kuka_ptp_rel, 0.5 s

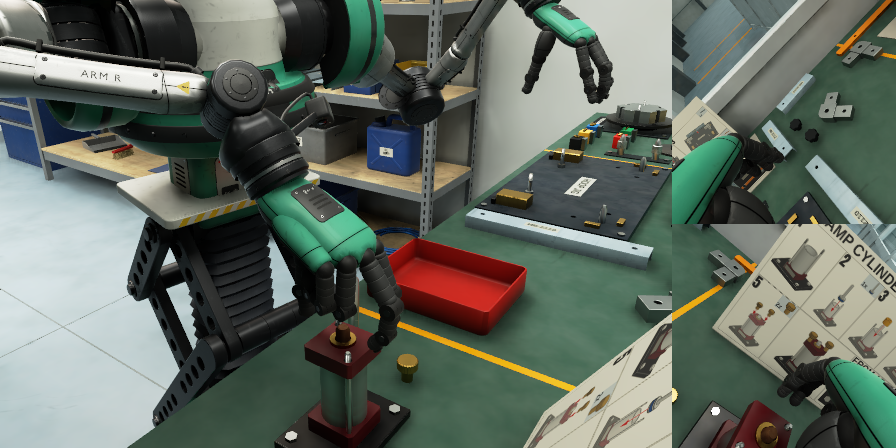R joints 114 61 -116 130 58 -59 67, 437 -143 142, 0 0 -100, 98 22 0, 70, tips 15 4 125, 24 89 126, 6 89 125, -10 40 66, -22 39 60. L joints -14 52 61 130 74 -103 6, 315 447 258, 1 0 -100, -100 0 -1, 96, tips 15 12 123, 21 -106 124, 4 -106 125, -12 -107 122, -28 -104 102. Torso joints 318. Base. Camera 777 -443 435, -69 60 -40, 66 75 -2

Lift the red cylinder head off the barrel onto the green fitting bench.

R: PTP_REL {A1 -3.45, A2 -0.73, A3 -1.01, A4 -0.76, A5 -4.68, A6 1.54, A7 2.24}
R: GRIP(70.2)
